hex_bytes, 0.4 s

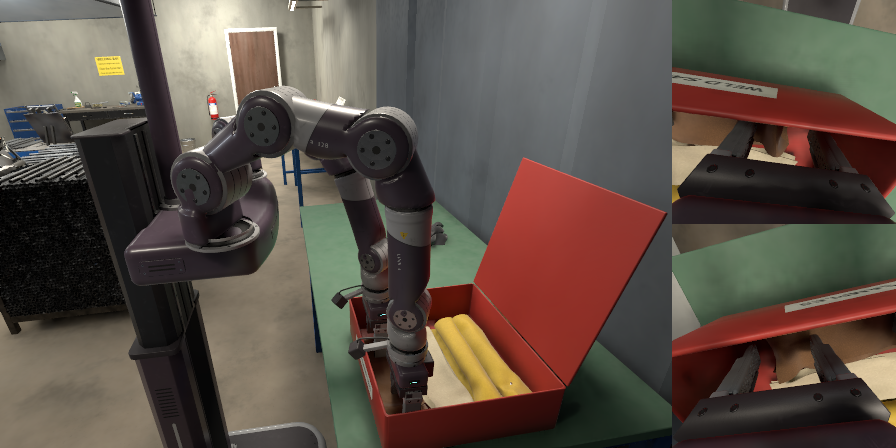R 102 602 519, -1 100 1, -12 -1 99, 70. L 68 603 704, -1 100 1, -12 -1 99, 70. Base. Camera 631, -2 40 92, 100 4 0

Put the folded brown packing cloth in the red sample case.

7EF8085F280080080040F7E980A5F3800800800409800800800
